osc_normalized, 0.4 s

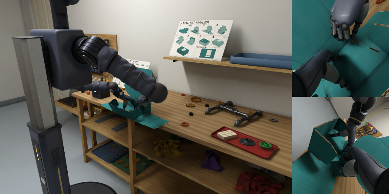R 507 -103 828, 37 14 -92, -1 99 15, 0, tips 13 41 122, 20 56 124, 5 53 122, -13 76 122, -27 77 109. L 479 11 795, 4 -1 -100, -95 31 -4, 95, tips 14 9 124, 21 -101 125, 4 -100 125, -12 -102 122, -28 -101 104. Base. Camera -462 -1003 1381, 70 64 -33, 67 -74 -1

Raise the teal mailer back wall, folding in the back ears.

[-0.008, 0.001, -0.011, 0.000, 0.000, 0.000, 1.00, 0.000, 0.000, 0.000, 0.000, 0.000, 0.000, 0.000, 0.000, 0.000, 0.000, 0.000, 0.000, 0.000, 0.000, 0.000, 0.002, 0.001, -0.003, 0.000, 0.000, 0.000, -0.66, 0.002, -0.007, -0.001, 0.000, 0.000, 0.000, -0.003, -0.018, -0.001, 0.000, 0.000, 0.000, 0.000, 0.000, 0.000, 0.000, 0.000, 0.000]
